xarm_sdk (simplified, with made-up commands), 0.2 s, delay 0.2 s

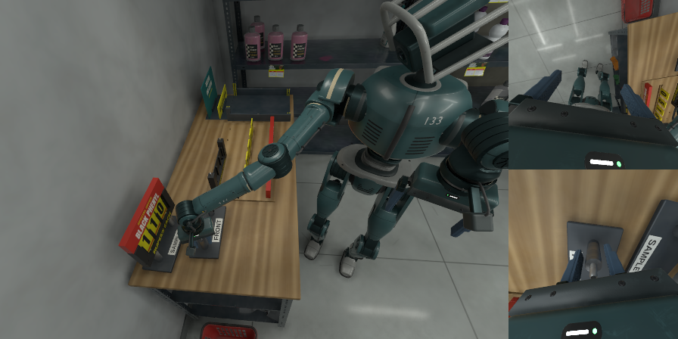R 583 -452 58, 0 0 -100, 73 -68 0, 39. L 409 79 419, 0 0 -100, 0 -100 0, 110. Base. Camera 772 -80 863, -54 -36 -76, -50 87 -5
right.set_servo_cartesian([583.0, -452.4, 58.0, -180.0, -0.1, 47.0])
right.set_gripper_position(302)
left.set_servo_cartesian([409.1, 78.7, 418.8, 180.0, 0.0, 0.1])
left.set_gripper_position(850)
base.move(0.0, 0.0, 0.0)

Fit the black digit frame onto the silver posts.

right.set_servo_cartesian([583.1, -452.4, 81.9, -180.1, -0.1, 46.8])
right.set_gripper_position(311)
left.set_servo_cartesian([409.3, 78.8, 418.5, 180.0, 0.0, 0.1])
base.move(0.1, 0.1, 0.0)
